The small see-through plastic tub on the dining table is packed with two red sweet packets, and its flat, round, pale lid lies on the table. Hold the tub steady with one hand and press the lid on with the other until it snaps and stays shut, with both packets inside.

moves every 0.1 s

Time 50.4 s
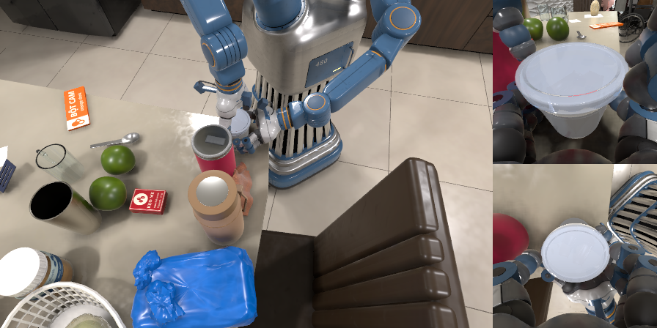C560 R486646369501600501535499594077t500449616i515549617m485550617e458542422 L488661370404525492492500600068t500545616i516454617m485455617e595626425

hold
hold
R500501499
R500502499
R500503500
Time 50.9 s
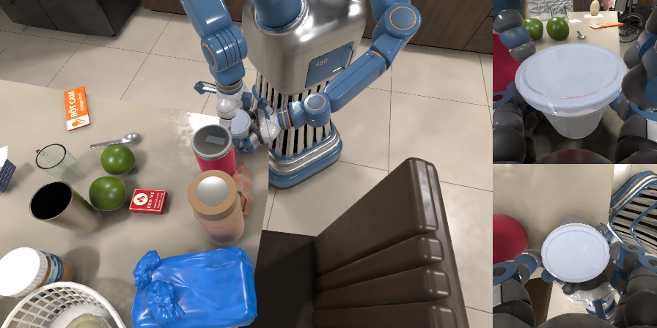C560 R486646369501600501535499594077t500449616i515549617m485550617e458542421 L488661370404525492492500600068t500545616i516454617m485455617e595626425

R500503500
R500503500
R499503500499500500500
R499504500
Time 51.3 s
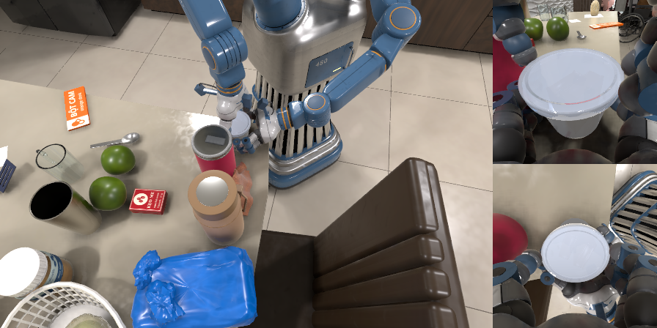C560 R486648369501600501535499594077t500449616i515549617m485550617e458543421 L488661370404525492492500600068t500545616i516454617m485455617e595626425

R500505500
R500505500
R500505500
R500505500
